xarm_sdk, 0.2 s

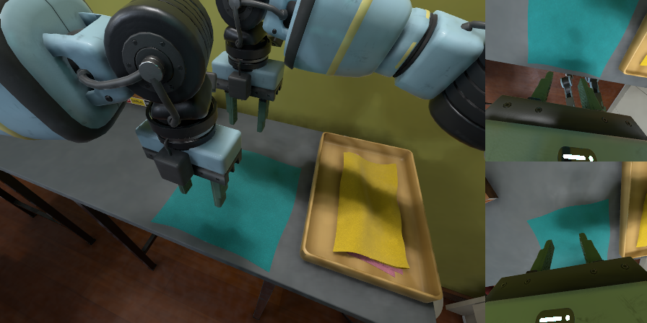R 573 -30 133, 0 0 -100, -44 -90 0, 50. L 408 48 133, 0 0 -100, -44 -90 0, 49. Base. Head -3 49. Camera 221 -4 412, 66 -3 -75, -5 -100 0
right.set_servo_cartesian([573.0, -30.3, 133.4, 180.0, 0.0, -25.9])
right.set_gripper_position(384)
left.set_servo_cartesian([408.4, 47.8, 133.4, -179.9, 0.3, -26.0])
left.set_gripper_position(380)
base.move(0.0, 0.0, 0.0)
head.move(-2.8, 48.8)

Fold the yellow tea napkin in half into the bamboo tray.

right.set_servo_cartesian([573.0, -31.3, 122.4, 180.0, 0.0, -25.9])
left.set_servo_cartesian([408.3, 46.8, 122.4, -179.9, 0.2, -26.0])
base.move(0.0, 0.2, 0.0)
